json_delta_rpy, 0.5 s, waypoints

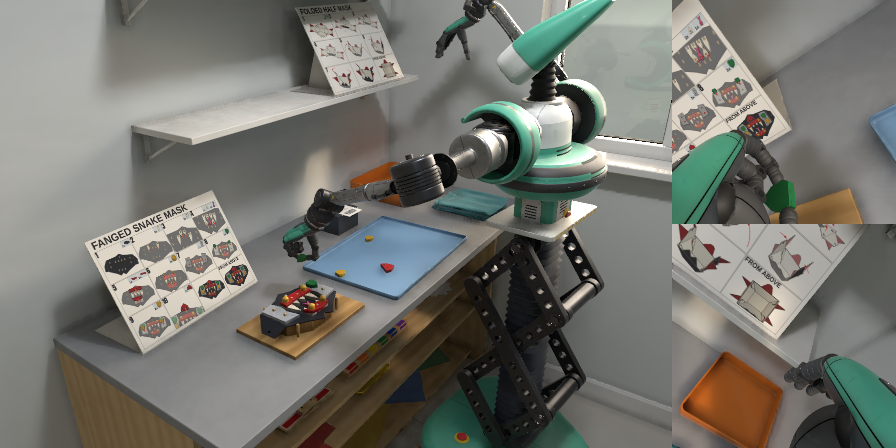R 509 -333 570, 0 0 -100, 99 10 0, 96, tips 15 -12 123, 21 106 124, 4 106 125, -13 107 122, -28 104 102. L 418 492 110, -3 -2 -100, -94 -33 4, 13, tips 17 -27 107, 17 -65 108, 6 -45 63, -10 -43 56, -22 -42 51. Base. Camera -637 1414 827, 65 -65 -40, -71 -70 -2

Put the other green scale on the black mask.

{"right": {"position": {"x": 0.2, "y": -0.2, "z": -0.1}}, "left": {"position": {"x": -25.4, "y": 60.3, "z": -0.9}, "rotation": {"roll": 2.1, "pitch": 1.3, "yaw": 34.0}, "grip": 0.00, "thumb": {"thumb_x": 0.0, "thumb_y": -10.6, "thumb_z": -4.5}, "index": {"index_x": 2.0, "index_y": 12.0, "index_z": -6.0}, "middle": {"middle_x": 0.0, "middle_y": 0.7, "middle_z": -0.1}, "ring": {"ring_x": -0.1, "ring_y": -0.3, "ring_z": -0.2}, "little": {"little_x": 0.4, "little_y": 0.0, "little_z": 0.0}}, "base": {"forward": 0.0, "left": -0.1, "turn_left": 0.0}}
